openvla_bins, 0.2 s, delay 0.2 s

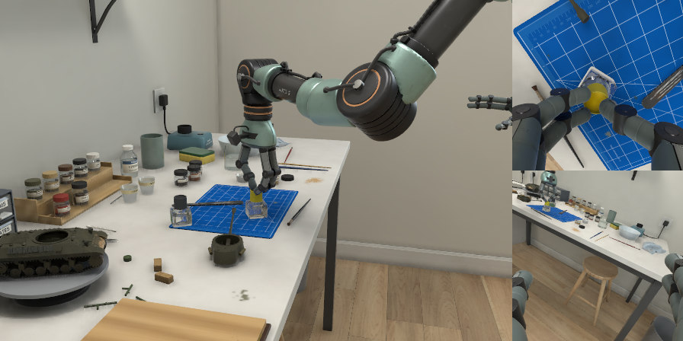R 676 -166 1505, -98 18 -11, -19 -58 79, 126, tips 0 -75 146, 12 74 147, -12 74 147. L 0 33 1105, -2 96 29, -71 -22 67, 8, tips 0 10 141, 12 -15 145, -12 -14 145. Camera 1162, 0 -96 -28

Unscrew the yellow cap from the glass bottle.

128 128 128 128 128 128 255 128 128 128 128 128 128 128 128 128 128 132 129 128 123 127 0 128 128 128 128 128 128 128 128 128
